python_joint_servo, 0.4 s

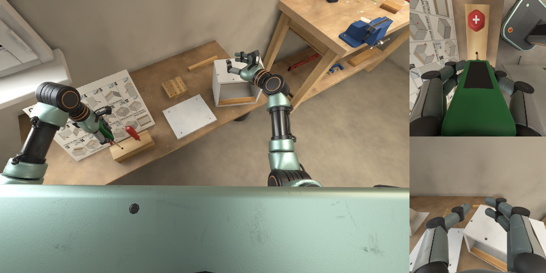R joints 16 0 88 50 -42 37, 694 -112 322, 82 52 -23, 54 -84 4, 26, tips 0 -22 146, 12 20 146, -12 21 146. L joints -2 43 112 46 -104 44, 400 390 217, 0 -2 -100, -88 -47 1, 35, tips 0 26 144, 12 -26 146, -12 -26 146. Torso joints 841. Base. Camera 115 2 820, 42 0 -91, 1 -100 0
right.servo_j([0.274, -0.008, 1.543, 0.877, -0.734, 0.648])
right.gripper.move(0.026)
right.move_thumb(0.000, -0.022, 0.146)
right.move_index(0.012, 0.020, 0.146)
right.move_middle(-0.012, 0.021, 0.146)
left.servo_j([-0.029, 0.748, 1.957, 0.797, -1.819, 0.760])
left.gripper.move(0.035)
left.move_thumb(0.000, 0.026, 0.144)
left.move_index(0.012, -0.026, 0.146)
left.move_middle(-0.012, -0.026, 0.146)
torso.move(0.841)
base.move(0.000, 0.000, 0.000)

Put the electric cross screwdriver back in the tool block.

right.servo_j([0.273, -0.008, 1.544, 0.878, -0.733, 0.648])
right.move_index(0.012, 0.021, 0.147)
right.move_middle(-0.012, 0.021, 0.147)
left.servo_j([-0.029, 0.715, 1.939, 0.754, -1.817, 0.745])
left.gripper.move(0.020)
left.move_thumb(0.000, -0.015, 0.121)
left.move_index(0.012, 0.009, 0.131)
left.move_middle(-0.012, 0.009, 0.130)
